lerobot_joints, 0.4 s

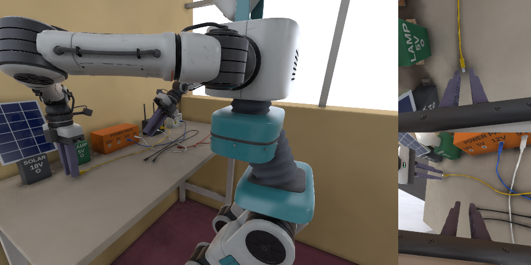R joints 91 38 -107 111 -92 29 76, 454 34 112, 18 69 -70, 0 -71 -70, 21. L joints 93 42 -112 73 -82 71 -55, 549 308 26, -1 0 -100, -100 -8 1, 21. Torso joints 297. Base. Camera -94 585 352, 46 -84 -30, -87 -48 2
{"right_j1.pos": 91.0, "right_j2.pos": 37.6, "right_j3.pos": -106.9, "right_j4.pos": 110.6, "right_j5.pos": -91.8, "right_j6.pos": 29.0, "right_j7.pos": 75.7, "right_grip.pos": 17, "left_j1.pos": 92.5, "left_j2.pos": 41.6, "left_j3.pos": -112.0, "left_j4.pos": 73.3, "left_j5.pos": -81.9, "left_j6.pos": 71.5, "left_j7.pos": -55.5, "left_grip.pos": 16, "t1.pos": 296.6, "forward.pos": 0.0, "left.pos": 0.0, "turn_left.pos": 0.0}

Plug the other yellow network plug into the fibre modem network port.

{"right_j1.pos": 91.0, "right_j2.pos": 37.7, "right_j3.pos": -106.9, "right_j4.pos": 110.6, "right_j5.pos": -91.8, "right_j6.pos": 29.0, "right_j7.pos": 75.6, "right_grip.pos": 17, "left_j1.pos": 91.0, "left_j2.pos": 40.8, "left_j3.pos": -112.1, "left_j4.pos": 72.3, "left_j5.pos": -82.4, "left_j6.pos": 70.0, "left_j7.pos": -55.4, "left_grip.pos": 0, "t1.pos": 296.6, "forward.pos": 0.0, "left.pos": 0.0, "turn_left.pos": 0.0}
